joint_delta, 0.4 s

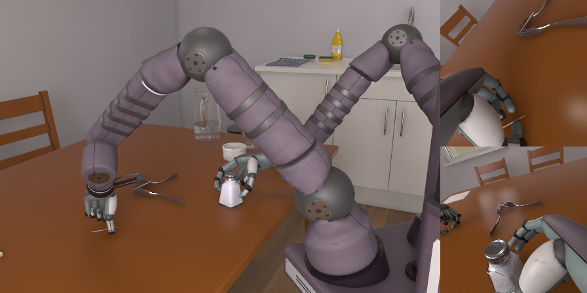R joints -26 44 10 120 -45 -23 65, 465 254 41, -37 67 -64, 88 48 0, 76, tips 15 -4 140, 24 88 141, 6 88 141, -9 32 70, -22 31 62. L joints 48 16 -2 100 35 28 -78, 426 598 -5, 0 -1 -100, -100 -6 0, 5, tips 16 -27 121, 16 -58 122, 7 -36 77, -9 -32 69, -22 -32 62. Torso joints 363. Camera -632 621 540, 91 -28 -30, -30 -95 -3

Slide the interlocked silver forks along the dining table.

R520472521505468524531477t500513500i500487500m500487500r500500499l500500500 L488485493501483510523495t501495499i501505498m500500500r500500498l500500499
